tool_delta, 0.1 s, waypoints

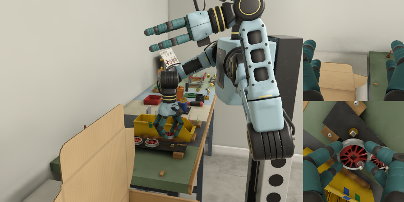R 63 431 1001, 0 100 0, -89 0 -46, 32, tips 19 -24 130, 19 25 130, -19 27 130, -19 -26 130. L 14 41 683, -94 29 17, 19 4 98, 112, tips 19 66 131, 19 -66 131, -19 -66 131, -19 66 131. Base. Camera 1366, 0 28 96, 100 1 0

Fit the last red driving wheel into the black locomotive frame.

R525498509500501500485t499518494i502467485m502465484r502535484 L500500500500500500500 B500500500
